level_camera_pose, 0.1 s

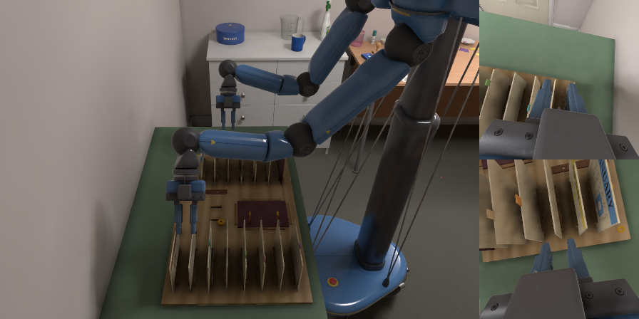R -44 825 1253, 0 85 -53, -100 -1 -2, 26. L -135 734 646, 0 77 -64, -100 -1 -1, 26. Base. Camera 973, 0 62 79, 100 0 0
R489706563500585447400499498026 L466684412500577436400499499026 B500500500

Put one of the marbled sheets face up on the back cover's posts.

R489711563 L466688412
